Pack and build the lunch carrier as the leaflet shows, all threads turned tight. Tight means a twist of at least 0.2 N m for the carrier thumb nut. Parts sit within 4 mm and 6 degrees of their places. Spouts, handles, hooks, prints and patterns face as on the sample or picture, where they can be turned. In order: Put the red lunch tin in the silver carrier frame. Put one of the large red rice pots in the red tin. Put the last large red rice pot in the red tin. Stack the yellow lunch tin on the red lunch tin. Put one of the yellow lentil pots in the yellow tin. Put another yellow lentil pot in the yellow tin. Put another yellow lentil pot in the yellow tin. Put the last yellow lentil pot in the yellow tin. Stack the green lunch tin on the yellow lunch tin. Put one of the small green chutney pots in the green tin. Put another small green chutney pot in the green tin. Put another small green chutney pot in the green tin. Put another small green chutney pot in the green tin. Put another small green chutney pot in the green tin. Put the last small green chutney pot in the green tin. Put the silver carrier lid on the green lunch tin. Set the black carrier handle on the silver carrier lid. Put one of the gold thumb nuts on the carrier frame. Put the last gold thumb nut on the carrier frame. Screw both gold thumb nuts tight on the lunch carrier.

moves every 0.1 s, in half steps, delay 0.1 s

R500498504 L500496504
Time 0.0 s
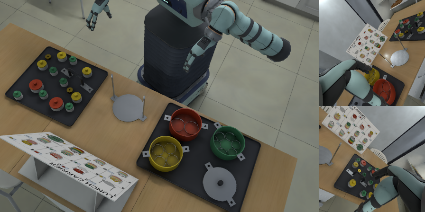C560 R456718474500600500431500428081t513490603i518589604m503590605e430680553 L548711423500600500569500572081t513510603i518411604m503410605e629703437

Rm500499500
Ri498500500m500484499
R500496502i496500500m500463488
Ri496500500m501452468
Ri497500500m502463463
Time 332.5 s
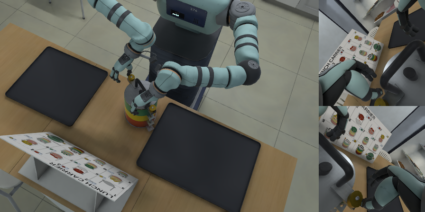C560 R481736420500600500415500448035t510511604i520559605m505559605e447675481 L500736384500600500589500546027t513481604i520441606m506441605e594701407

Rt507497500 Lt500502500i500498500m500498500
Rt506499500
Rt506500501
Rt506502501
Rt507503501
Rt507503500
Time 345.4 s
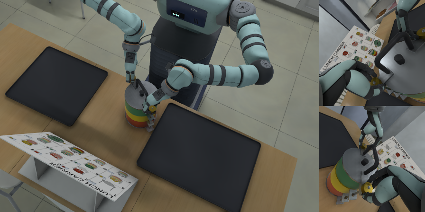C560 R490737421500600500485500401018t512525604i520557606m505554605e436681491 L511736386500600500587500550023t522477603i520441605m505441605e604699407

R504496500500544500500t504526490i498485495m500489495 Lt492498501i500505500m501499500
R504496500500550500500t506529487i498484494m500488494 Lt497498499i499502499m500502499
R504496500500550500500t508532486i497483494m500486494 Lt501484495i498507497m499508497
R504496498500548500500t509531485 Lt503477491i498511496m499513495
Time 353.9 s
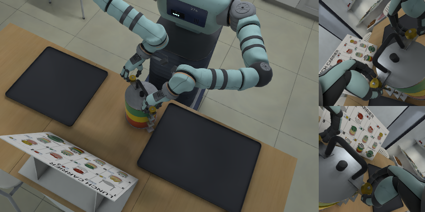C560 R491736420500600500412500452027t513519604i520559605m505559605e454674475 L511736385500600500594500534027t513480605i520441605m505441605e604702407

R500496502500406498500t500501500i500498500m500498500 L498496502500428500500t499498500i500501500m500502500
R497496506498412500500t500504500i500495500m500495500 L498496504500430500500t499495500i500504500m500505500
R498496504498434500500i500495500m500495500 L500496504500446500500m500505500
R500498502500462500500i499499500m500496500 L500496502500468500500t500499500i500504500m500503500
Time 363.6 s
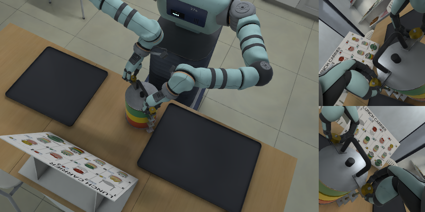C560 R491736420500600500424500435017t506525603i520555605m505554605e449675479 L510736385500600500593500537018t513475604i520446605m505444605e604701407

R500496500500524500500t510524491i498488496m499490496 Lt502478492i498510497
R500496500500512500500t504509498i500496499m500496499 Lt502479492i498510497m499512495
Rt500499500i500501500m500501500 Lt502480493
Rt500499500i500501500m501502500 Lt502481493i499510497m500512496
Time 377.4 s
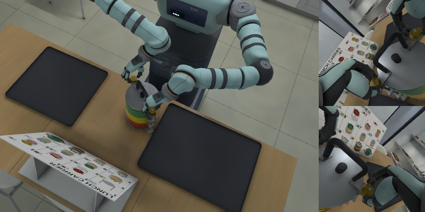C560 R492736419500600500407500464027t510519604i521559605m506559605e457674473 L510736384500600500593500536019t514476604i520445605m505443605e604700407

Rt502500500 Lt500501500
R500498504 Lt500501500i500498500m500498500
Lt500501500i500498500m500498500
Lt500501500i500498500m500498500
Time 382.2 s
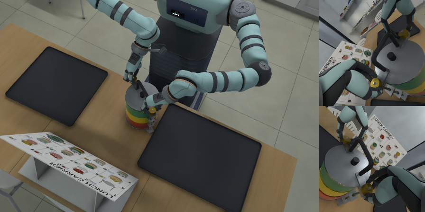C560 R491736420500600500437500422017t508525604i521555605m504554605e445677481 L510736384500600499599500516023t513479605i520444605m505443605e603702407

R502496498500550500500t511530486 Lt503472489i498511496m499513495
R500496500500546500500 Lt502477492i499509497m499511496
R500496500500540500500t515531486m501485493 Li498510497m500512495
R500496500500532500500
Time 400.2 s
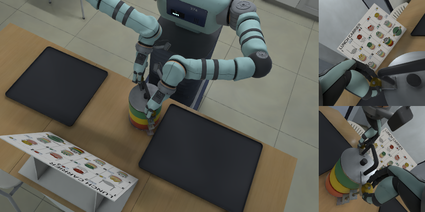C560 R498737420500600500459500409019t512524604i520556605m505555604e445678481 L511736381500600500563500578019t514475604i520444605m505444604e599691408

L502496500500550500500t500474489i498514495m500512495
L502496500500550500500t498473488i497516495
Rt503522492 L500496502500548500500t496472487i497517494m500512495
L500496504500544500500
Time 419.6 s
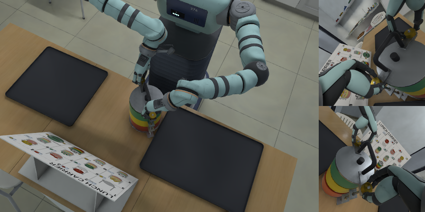C560 R499736418500600500445500416019t512525604i520557605m506555605e450677477 L511736378500600500600500506020t523476603i521443606m503444605e601702407

Rt503521493
Lt499501500i500499500m500500499
L502496504t497501500m501500500
Rt502514496i499492498m499494498 L501496506t495501500
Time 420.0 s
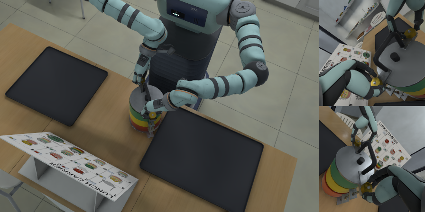C560 R499736418500600500445500416019t513524604i520557605m506554605e450677477 L511736378500600500600500505025t521479604i521440606m503442604e601702407

Rt500503499i500498499m500499499 Lt494501501m502499501
Rt500499500i500501500m500501500 L499498506t495501501i499500500
Rt500499500i500501500m501502500 Lt497501500
Rt500498500i500502500m500502500 Lt498500500
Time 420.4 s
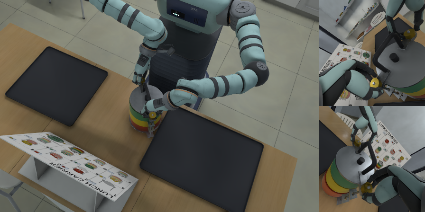C560 R500736418500600500445500416022t513523605i520558605m505556605e450677477 L511736379500600500600500505027t515480605i520440606m505441605e601702407

Rt500498500i500502500m500502500
Ri499502500m500502500 L502496502t499500500
hold
Rt500498500i500499500
Ri500498500
hold
Ri500499500 L500496502500494500500
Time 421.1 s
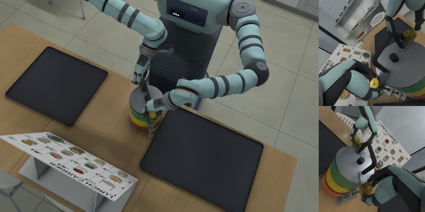C560 R499736418500600500445500416027t512520605i520560605m506559605e450677477 L511736379500600500600500505027t513480605i520440606m505441605e601702407

R502498500 L500496502500478500500
L502496500500456500500
R502496500 L502498502500432500500
L500496504498416500500
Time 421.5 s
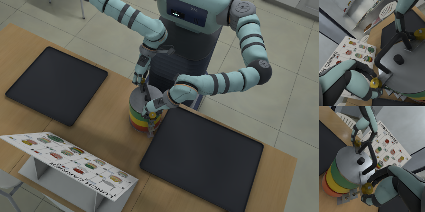C560 R500737418500600500445500416027t512519605i520559605m506559605e450677477 L511736379500600500595500530027t513480605i520440606m505441605e603699407

L500496504500410500500
Rt500505500i500496500m500496500 L500496504500414500500t499496500i500505500e465456508
Rt500506500i500495500m500495500 L498496502500432500500t499495500i500506500
Ri500495500 L498496502500452500500t500495500i500501500
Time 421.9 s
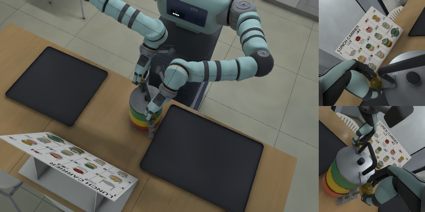C560 R500736418500600500445500416024t512521605i520558605m506558605e450677476 L511736379500600500559500580025t513479605i520442606m505440605e600689408

Rt501507498i499496499m500497499 L502496502500476500500t500496499i500503499m500503499
Rt502520493i498491497m499492496 L502496502500498500500t502486496i499507498m500507498
Rt504531486i498485494m499486493 L504496502500522500500t502485495i499509497m500508497
Rt504531486i498484494m499485493 L504496502500540500500t502484494i499509497m500508497
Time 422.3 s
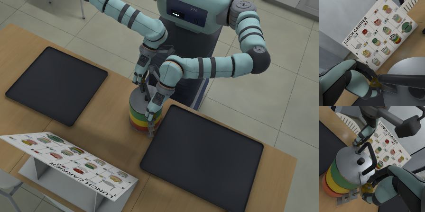C560 R500736418500600500445500416020t512524604i520557605m505556605e450677476 L511736379500600500549500587021t513476604i520444605m505442605e597686409

Rt504531486i498483494 L504496500500548500500t501481494i498511497m500509497
L504496498500550500500t500480492i498512496m500510496
Rt506530486m499485493 L502496500500552502500t498478491i498514496
L502496500500550502500t497474489i498516495m500511496
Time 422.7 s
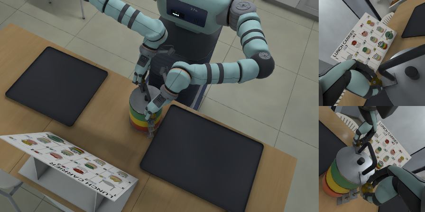C560 R500737418500600500445500416018t511525604i521556605m505555605e450677476 L511736378500600500577500564019t518475604i520443605m505444604e602691408

L500496502500548500500t497472487i498518494m500512495
Rt505529487m500487494 L498496504500542500500t496472487
L500496504500532500500
Rt505527488i497485495m501489495 L499496506500524500500t497482493i498513496m500507497
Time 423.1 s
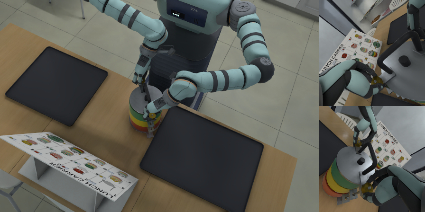C560 R500737418500600500445500416018t511525604i521556605m504554604e450677476 L511736378500600500593500536017t520474604i521443606m505445604e604696407

Rt505527489m501489496 Lt497496499i499503499m500501499
R500496502t505526489m501490496 Lt498501500i500499500m500498500
Ri498486495 Lt498502500i500499500m501497500
Rt504525490i498486496 Lt498503500i500499500m501497500
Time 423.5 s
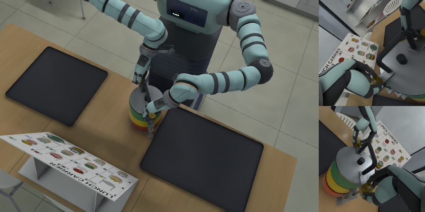C560 R500736418500600500445500416018t512524604i520556605m505554605e450677477 L511736378500600500596501529020t521475604i521441606m504444604e603698407

Rt504524490 Li500499500
Rt503517494i498490497m500494498 Lm500499500
L502496504
Rt502511497i499493498m500496499
Rt500503500i500498500m500499500 L499496506
Rt500499500i500501500m500501500
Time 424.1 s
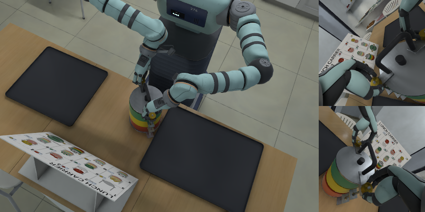C560 R500736418500600500445500416019t512524604i520557605m505555605e450677476 L511736378500600500596500529024t520477604i521440606m505441604e603698407

Ri500502500
Rt500499500i500502500m500502500
Rt500498500i500502500m500502500
Ri500502500m500503500 Lm500501500
hold
Rt500498500i499500500m500501500
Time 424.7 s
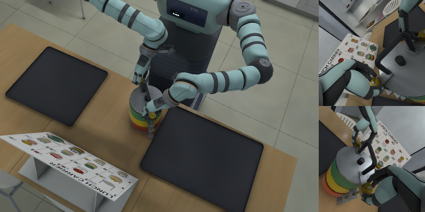C560 R500736418500600500445500416026t512521605i521560605m505558605e450677476 L511736379500600500596500529024t520477604i521440606m505441605e603698407

Ri499499500
L500496504500498500500
Rt501500500 L500498504500486500500e496488502
R500498500 L500498502500468500500
L500496502500448500500
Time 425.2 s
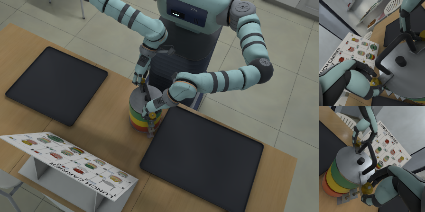C560 R500736418500600500445500416027t512519605i520560605m505559605e450677476 L511736379500600500594500533024t520477604i521440606m505442605e603697407

Rt500503500i500497500m500497500 L500496502500438500500t493501501i499505500m501502501
Rt500505500i500494500m500495500 L500496504500444500500t493499501i499507500m501499501
R500496502498502500500t500505500m500495500 L500496504498458500500t494498501
Rt500505500i500500499m500500499 L502496502498478500500t497496500i500504499
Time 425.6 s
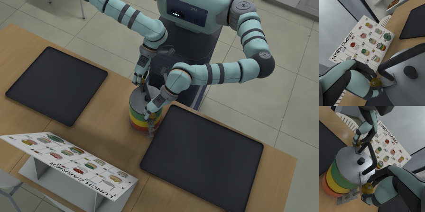C560 R500737417500600500445500416024t513521605i520558606m505557605e450677476 L511736379500600500573500568023t515478604i520443606m505441606e602690408

R502498504500500500500t501512497i499494498m500495498 L502498502500496500500t500489497i499507498m500507498
Rt502524491i498487496m500489495 L502498502500518500500t502477491i498513495m499513495
R502496502t503531486i497481494m499484493 L504496500500538500500t504469485i497517493m499517493
L504496498500548500500
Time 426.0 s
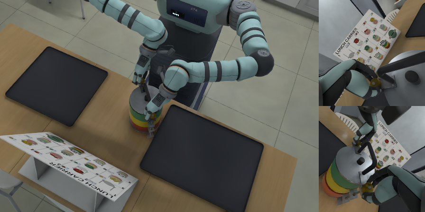C560 R500737418500600500445500417020t513524604i520557605m505556605e450677476 L511736379500600500570500571019t514476604i520445605m505442605e601689408

Rt503530486i497481494m499483493 L504496498500550500500i498518493
Ri498481493m500484493 L502496498500552500500t497471486
L502496498500552500500t495472487
Rt503527487i498481493m501485493 L502494498500548500500
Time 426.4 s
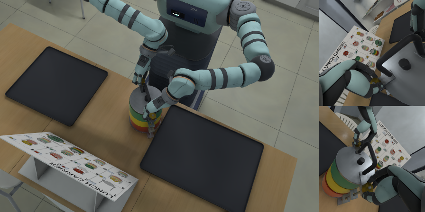C560 R500737417500600500445500417018t513525604i520557606m504555605e450677476 L511736378500600500591500540013t521472603i521448605m504445604e603695407

Rt502525489i497483494m501486494 L502494498500542500500t492474488i496514495m500514494
Rt503522491i497485495m500490495 L502496498500534500500
Rt503519493i496485496m499490496 L504496496500524500500t497486493i498507497m500511495
Rt503517494i496485496m499490496 L507496495500512500500t497503501i501500500m500502499
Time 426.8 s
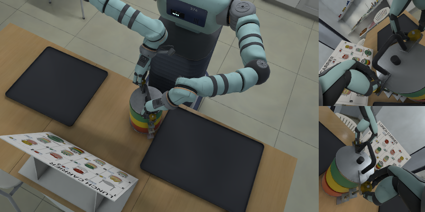C560 R500736417500600500445500417017t512527604i522558606m506554605e450677476 L510736379500600500599500510000t522460599i519454603m504447604e601700407

Ri496483495m500491496 Lt500511504i502496501m500497501
Rt503516495 L506496499t500512504i501496501m500496501
Lt499513504i501496500m500495500
Lt498512504i501496500m500496500
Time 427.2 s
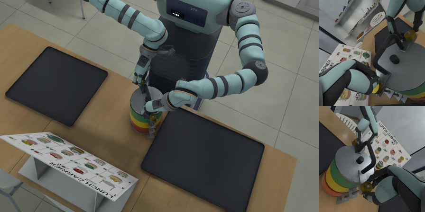C560 R500737417500600500445500417017t512527604i521559606m505554605e450677476 L510736378500600500600500505000t525461599i521451604m504446604e600700407

Lt497512504i501496500m500496500
Ri497484495m500492497 Lt496513504m500499500
Rt503516494m500493497 Lt496515504m500501500
Lt495516504
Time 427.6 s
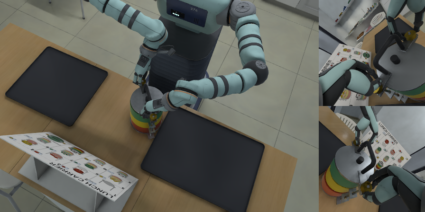C560 R500737417500600500445500417017t512526604i521558606m505553605e450677476 L510735378500600500600500505009t526465600i522447604m504441604e600700407

Rt503515494 Lt494516504
Rt504516494 Lt495510502
Rt503513496i497488497m499495498 L499496506t497502500i500498500
Rt501505499i499496499m500498499 Lt497498500i499497501m500499501
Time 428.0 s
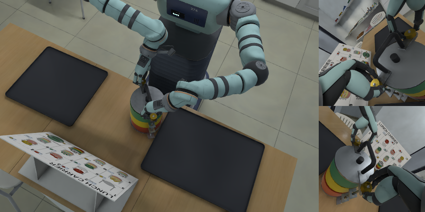C560 R500737417500600500445500417017t512525604i522557606m506553604e450677476 L511736378500600500600500505024t520481604i522446604m504443604e600701407

Rt499500500i500501500m500501500 L501496506t495497500i499496501m501499501
Rt500499500i500502500m501502500 Lt495499501i498497501m501499501
Rt500499500i500502500m500502500 Lm501499500
Rt500498500i500502500m500502500 Lt497500500i499499500
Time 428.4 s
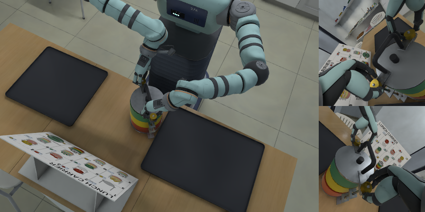C560 R500736418500600500445500417021t512524604i522560606m506555605e450677476 L511736378500600500600500505026t516480604i521442605m505442605e601701407

Rt500497500i500503500m500503500 Li500499500
Rm500502500
Ri499500500
Rt501498500i499498499m500501500 L500496504
Ri499497499
hold
